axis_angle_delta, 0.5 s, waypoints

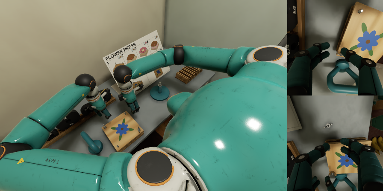R 378 83 905, 0 0 -100, -100 5 0, 24, tips 0 -21 145, 12 20 147, -12 20 147. L 439 215 904, 0 0 -100, -98 -22 0, 25, tips 0 22 145, 12 -20 147, -12 -21 146. Base. Camera 13 254 1483, 51 -36 -78, -64 -76 -7

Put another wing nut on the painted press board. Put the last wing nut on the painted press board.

right position: -0.1 0.0 0.0; gripper: 2.5; thumb: 0.0 0.0 0.0; index: 0.0 0.1 -0.1; middle: 0.0 0.0 -0.1
left position: 0.0 0.1 0.0; rotation: 0.16 0.63 -0.76 0.1; gripper: 2.5; thumb: 0.0 0.0 0.0; index: 0.0 0.0 0.0; middle: 0.0 0.1 0.0
base: 2.7 -1.7 1.5
